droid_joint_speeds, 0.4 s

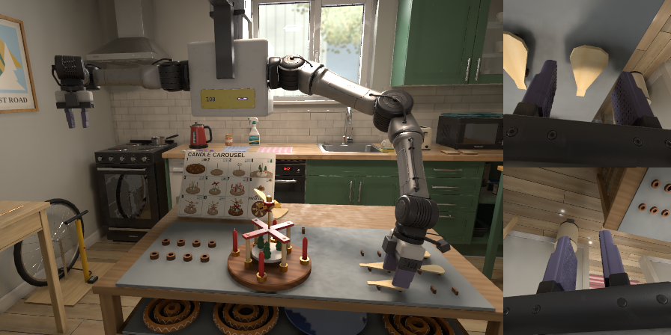R joints 80 91 -78 130 91 -91 10, 340 -430 1287, 1 0 -100, -48 87 0, 28. L joints 52 60 -98 63 106 -44 -93, 438 532 915, 1 -17 -98, 100 7 0, 62. Torso joints 592. Base. Camera 1160 301 1360, -95 -19 -23, -19 98 -1

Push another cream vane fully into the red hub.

[0.00, 0.00, 0.00, 0.00, 0.00, 0.00, 0.00, 0.70, -0.13, -0.14, 0.07, -0.24, 0.09, 0.04, -0.13, 0.34, 0.000, 0.000, 0.000, 0.000]
